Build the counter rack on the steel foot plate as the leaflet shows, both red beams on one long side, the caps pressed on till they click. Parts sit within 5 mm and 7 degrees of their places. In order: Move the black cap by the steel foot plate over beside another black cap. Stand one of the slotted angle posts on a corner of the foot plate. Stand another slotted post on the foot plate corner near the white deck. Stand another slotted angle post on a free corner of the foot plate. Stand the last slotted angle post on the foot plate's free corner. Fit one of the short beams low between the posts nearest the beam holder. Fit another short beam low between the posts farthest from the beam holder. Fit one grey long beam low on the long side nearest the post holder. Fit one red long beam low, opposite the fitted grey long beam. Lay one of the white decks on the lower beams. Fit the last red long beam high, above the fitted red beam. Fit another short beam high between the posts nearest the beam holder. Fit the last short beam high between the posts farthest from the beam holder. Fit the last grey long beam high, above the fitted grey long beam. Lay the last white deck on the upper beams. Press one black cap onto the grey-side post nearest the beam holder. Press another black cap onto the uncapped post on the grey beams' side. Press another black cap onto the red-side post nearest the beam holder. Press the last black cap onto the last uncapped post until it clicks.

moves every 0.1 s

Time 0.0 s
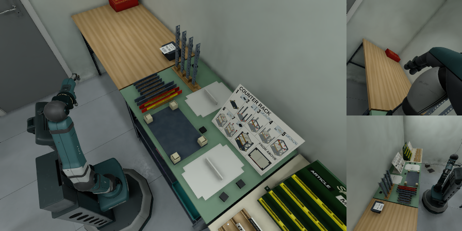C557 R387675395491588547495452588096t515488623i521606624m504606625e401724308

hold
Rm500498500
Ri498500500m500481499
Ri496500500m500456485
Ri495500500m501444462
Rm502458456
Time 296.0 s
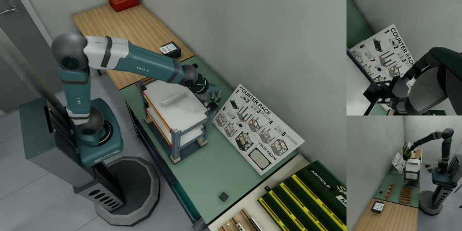C557 R541676377519594472582500557018t514524624i515569625m507545562e431589357

hold
hold
hold
R502501500500501503500
R504503499500502507500
R506504499500503510500
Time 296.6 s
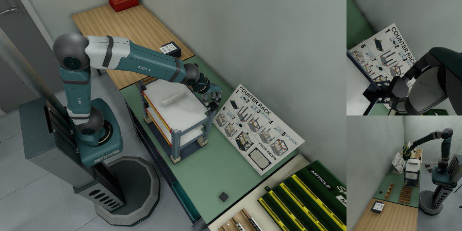C557 R542676376514595472583504556018t514524624i515569625m507545562e433589357

R506505499500503511500
R504506499
R501507500
R495505501500500500500
R491502502
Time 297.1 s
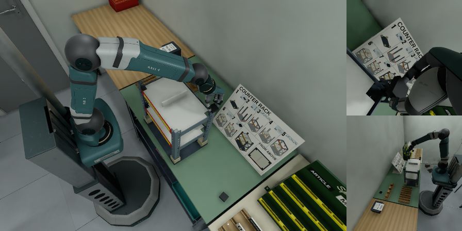C557 R543679376504596472584512553018t514524624i514569625m507545562e438590358

R489501502500500501500
R489501502501500500500
R492502501501500496500
R495503500501500492500
R496503499502500490500
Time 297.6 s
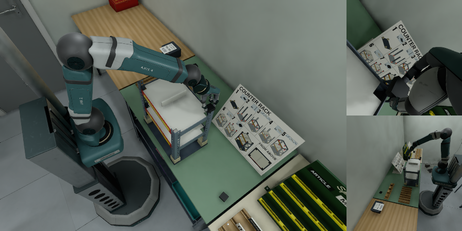C557 R539680377509596473584507554017t514525624i514570625m507545562e433589357

R497503499501500491500
R500504499501500494500
R504503498
R507502498
R508501498
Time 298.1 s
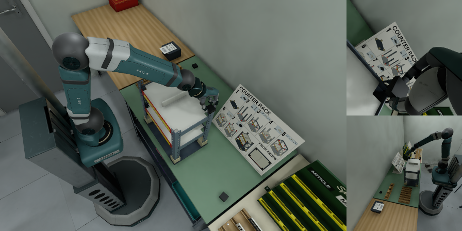C557 R540681376518595475584498554018t514524624i514569625m507545562e432589357

R505501499500500500500
R502501499
hold
hold
R500502500t503529490i505471489m500500501
R500505500t504538484i507462482
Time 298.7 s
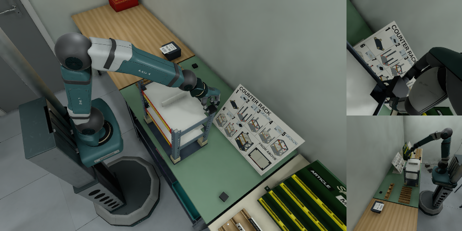C557 R541681376518595475584498553017t514525624i514569625m507545563e433589357

R500508500t505539483i508461481
R500510500t505540483i507460481
R501511500
R501512500m500500499
R501513500
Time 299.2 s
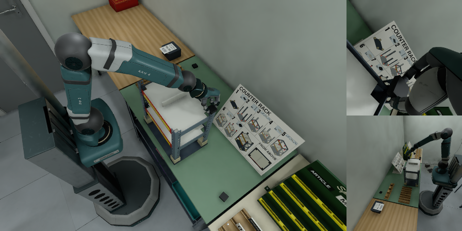C557 R541682376519595475585497553016t513525624i516569625m507545563e433589357

R500513500
R500513500
hold
R501514500
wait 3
R502498500t503521494i502478493
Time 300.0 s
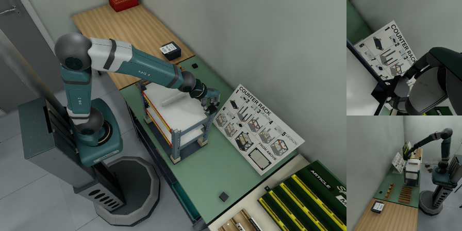C557 R541682376519595475585497553016t513525624i516569625m507545562e433589357

R501496501t501500500i500499500
R501497501t499498500i500502500
R498496500t499497499i501505500
R499492500t500490500i501510500m500499503
R500486500t501489500i500512500m500499507
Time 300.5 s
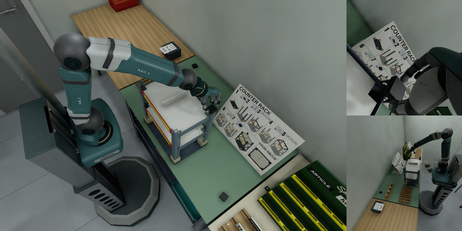C557 R541679376518595474585498553028t513518624i516577625m507544564e432589357

R500478500t501492500i499507500m500498507
R499472502501500501500t501498500i499502500m499499507
R495470510503502503500i499498500m499500505
R490472520506503505500m500501504
R483476534509505508500i500499500
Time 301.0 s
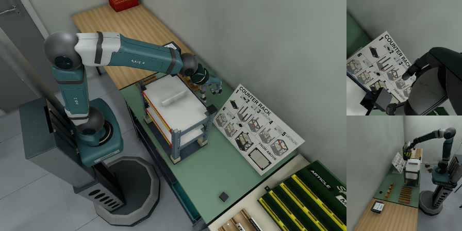C557 R538665382512597479586500550033t514513624i515580625m506543573e426588356

R477481545511508511500
R474488552512510514500m500500501
R473492556512511515500
R472495558511511515500
R471496558509512516500t501500500
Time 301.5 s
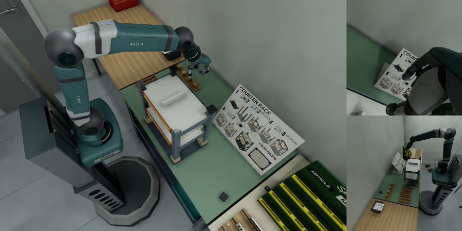C557 R523659409486599499593514535033t514513624i515580625m506544574e426588359

R470497559508513516500
R471497559506513515500
R471497559504513515500
R471496557503513514500
R474497550502512512500
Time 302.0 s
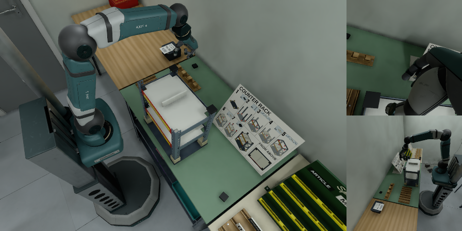C557 R507657438461591513592537515033t515513624i515580625m506544574e431590367

R478498541501510509500
R485498529500507507500
R490499519500505504500
R495500509500502502500
R498500503
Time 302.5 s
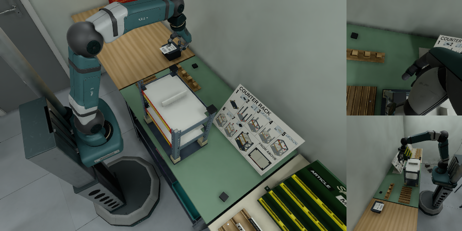C557 R501656449455588516589545506033t515513624i515580625m506544574e434592374

hold
R500500500
B499500499
B493500491
B480500476
R499499498 B466501459
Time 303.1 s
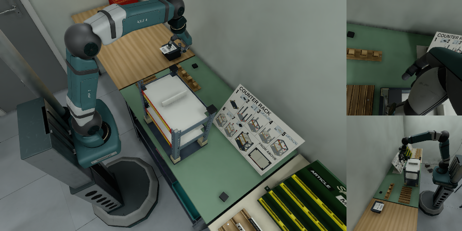C557 R501657443455588518589545502033t515513624i515580625m506544574e432592371

B453502444
R498498497 B446503435
R500500499500501500500 B441504430
B441504430
B444503435
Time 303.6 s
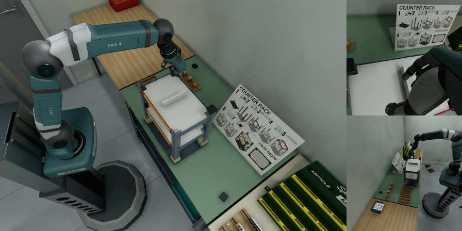C557 R494656404462588529587545480033t515513624i515580625m506544574e411592352

B452503444
B463502456
B477501473
R503502501 B491500489
R502501502500499500500 B502500490
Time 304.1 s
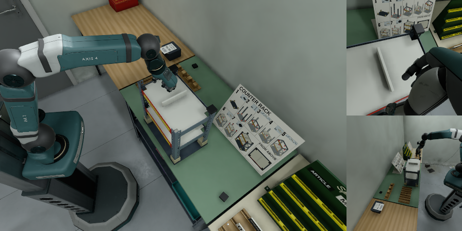C557 R487656387465588533585544470033t515513624i515580625m506544574e396592344

B511500480
R502500499500500500500 B518500463
B523499449
R502501499 B528499437
B532498430
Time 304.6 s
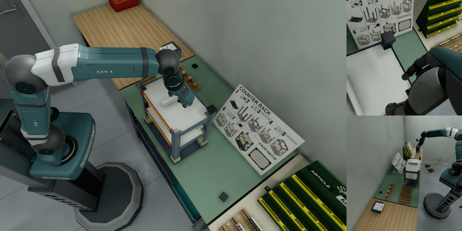C557 R506656365471588538579544457033t515513624i515580625m506544574e407592338

B534498426
R500500498 B535498423
R500500498 B534498425
B533498428
B530498435
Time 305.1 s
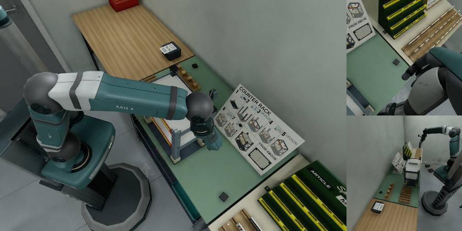C557 R527656323482588544565544438033t515513624i515580625m506544574e425592323

B525499445
R499499501 B519499457
B513499472
R498499502 B506500487
R499500502
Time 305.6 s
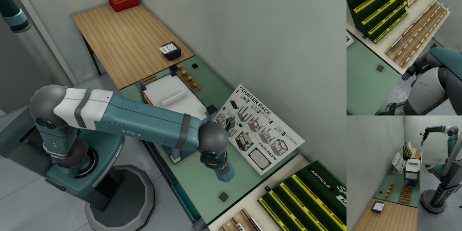C557 R532656304487588546557545431033t515513624i515580625m506544574e432592314

hold
hold
hold
hold
hold
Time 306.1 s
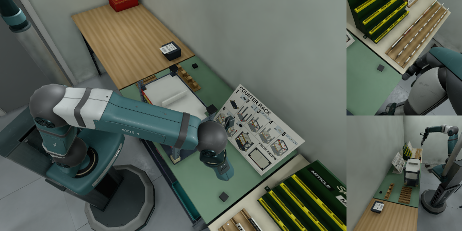C557 R532656305487588546557544431033t515513624i515580625m506544574e432592315

R501505500500500499500
R504513499500500498500
R508526498499500496500
R511538498499500494500
R514550497498500492500
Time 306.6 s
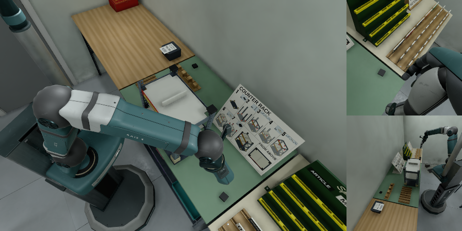C557 R536669304493589545560540431033t515513624i515580625m506544574e433592314

R516558496498500490500
R518562496498500490500
R518562496498500490500
R518563496498501489500
R517562496498501489500
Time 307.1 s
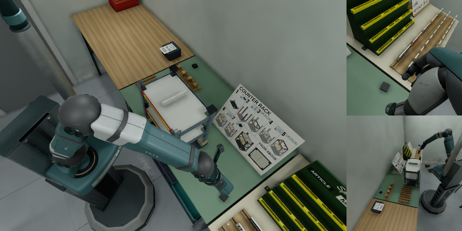C557 R546701303509590542566526430033t515513624i515580625m506544574e445598312

R517562496498500489500
R518563495498500489500
R518563495498500489500
R518563496498500489500
R518563496498500489500
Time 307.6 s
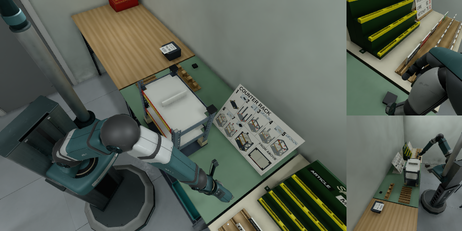C557 R556734301525588539570512429033t515513624i515580625m506544574e465614309

R518562496498501490500
R516555496498501491500
R513546496499500492500
R509532497499500494500
R505520498499500496500
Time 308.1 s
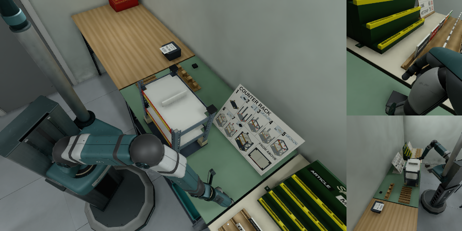C557 R563757300537585537570501429033t515513624i515580625m506544574e479636306

R503508498
hold
R500500499
hold
R499501500
R499503500
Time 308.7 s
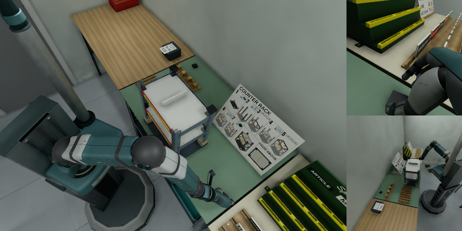C557 R564759299537585537570500429033t515513624i515580625m506544574e480638306

R499507500
R500511499
R500515499
R499516499
R499516499
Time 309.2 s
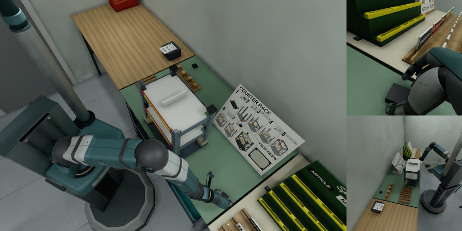C557 R563766299537585537570500429033t515513624i515580625m506544574e482643305

R500512499
R500508500
R499505500
hold
hold
Rt500512500i500488500
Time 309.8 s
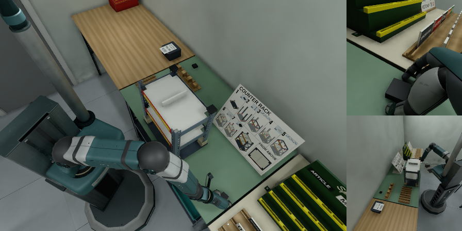C557 R563769299538585537570500429033t516513624i515580625m506544574e483647305

hold
Rt499511500i500489500
Rt499503500i500496499m500500499
Rt500507499i501491498m500500497
Rt500511497i501487496
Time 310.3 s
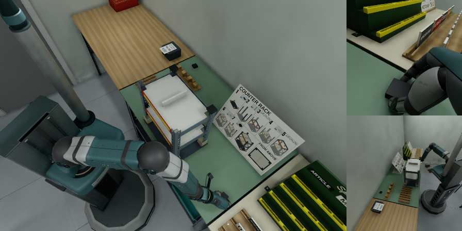C557 R563769299538585537570500429019t516523624i515570625m507544573e483647305

Ri501488497m500500497
Rt500513497i501487497m500500497
Rt500512498i502489498m500500497
Rt500513498i502488498m500500497
Rm500500497
Rt500509498i501490498m500500497
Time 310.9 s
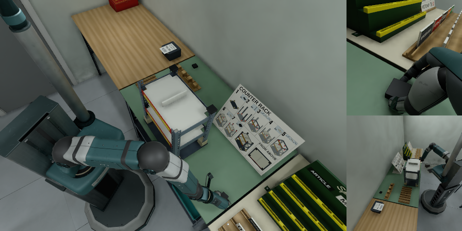C557 R563769299538585537570500429018t516524624i516569625m507544568e483647305

R501500500499498501500t500507498i501493498m500500497
R501500500496496503500t499505499i500494499m500500497
R501500501494493506500t499503499i500496499m500501499
R501500501493491507500m500500501
R501500501492490507500t499503500i500497500m500500503
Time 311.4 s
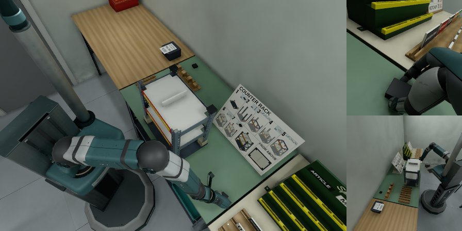C557 R563769299528590533576500435019t516523624i515570625m507544565e483645305

R501500501493491506500
R501500501495493504500t499502500m500500503
R501501501497496502500
R501501501499498501500i501498499m500500502
Rm500500502
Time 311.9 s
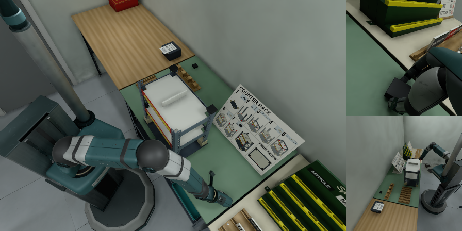C557 R563769299519594528583500444020t516522624i515570626m507544569e483645306

hold
Ri500498500
R500497500t500506499i500494499m500500501
R500490500t501512497i501487497m500500499
R500481501t501516496i502484496m500500497
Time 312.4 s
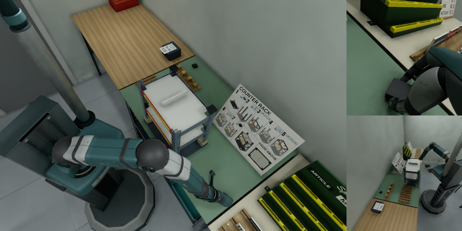C557 R563767299519594528583500444018t515523624i515570625m507544570e482643306

R498473503500499500500t501510498i501490498
R495466508499498500500t500507499i501492499m500500497
R490461517498495500500m500500497
R485455525498493500500m500500497
R481449531498492500500t501510498i501490498m500500497
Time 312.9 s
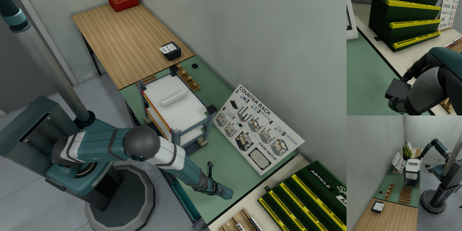C557 R559749306518595527586498449018t515523624i515570626m507544565e475627310

R480445535498491500500t501512497i501488497m500501498
R479445537497490500500t502514497i502487497
R478445538497490501500t501516496i502485496
R478445539498490501500t502517496i503483496
R478445539498490500500t501518496i502482495
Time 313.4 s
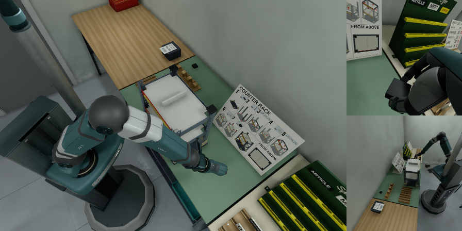C557 R547720323514596525593496465018t516524624i515569625m507545563e455604319

R478446539498490500500
R477446540498490500500
R476446541498489500500
R474448542499489500500
R473449543499489500500
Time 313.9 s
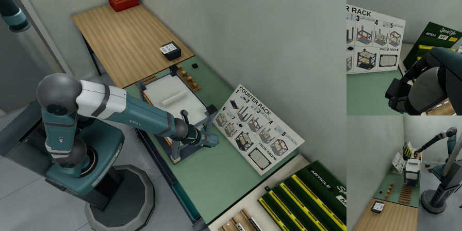C557 R534692343510597523598494483018t515524624i514569625m507545563e430591323

R470456544499488500500
R466466545499488499500
R461475547500487499500
R456482550501487499500
R453486553502486500500
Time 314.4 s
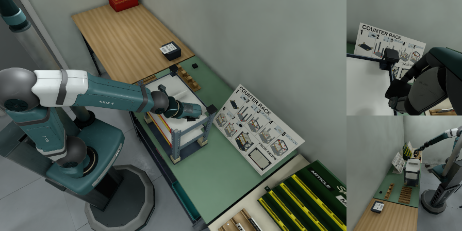C557 R515676364507597524600491505018t515524624i514569625m507545563e409587322

R452488553502486501500
R452489553502485501500
R451491553503485501500
R449493552503485501500
R447495551504485500500
